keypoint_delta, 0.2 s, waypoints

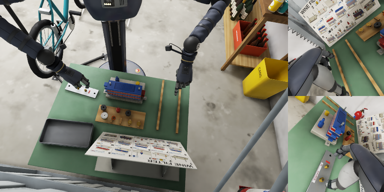R -290 864 485, 1 100 0, 95 0 -31, 70, tips 15 5 125, 23 89 126, 7 89 125, -10 40 66, -22 39 59. L 236 798 462, 0 100 0, 14 0 99, 71, tips 15 12 123, 16 -103 125, 6 -44 74, -10 -40 66, -21 -39 59. Camera 1751, 7 90 44, 100 -8 0

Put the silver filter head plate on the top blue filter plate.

R495528500493500499504500502t500500500i500500500m500500500r500500500l500500499 L500500500500500496501500504t500500500i500498499m500500500r500500499l500499499
